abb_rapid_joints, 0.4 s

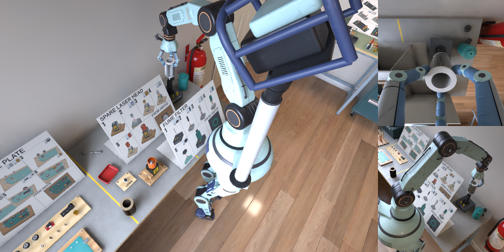R joints 37 30 89 3 58 104, 436 -324 295, 0 0 -100, -79 -62 0, 50, tips 0 -33 146, 29 17 146, -29 17 146. Torso joints 318. Base. Camera 72 664 1121, 13 -58 -80, -95 -29 6
MoveAbsJ [36.8,29.7,89.2,2.8,57.7,103.7], vmax, fine, tool0;
g_MoveTo 50.5;
Set_thumb [0.0,-32.5,146.3];
Set_index [28.8,16.6,146.0];
Set_middle [-29.5,17.0,146.0];
Set_torso [318.2];
Set_base [0.0,0.0,0.0];

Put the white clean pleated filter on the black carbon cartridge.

MoveAbsJ [36.4,31.2,90.8,2.9,54.6,103.9], vmax, fine, tool0;
g_MoveTo 35.8;
Set_thumb [0.0,-23.7,143.9];
Set_index [19.0,11.0,142.6];
Set_middle [-19.3,11.1,142.7];
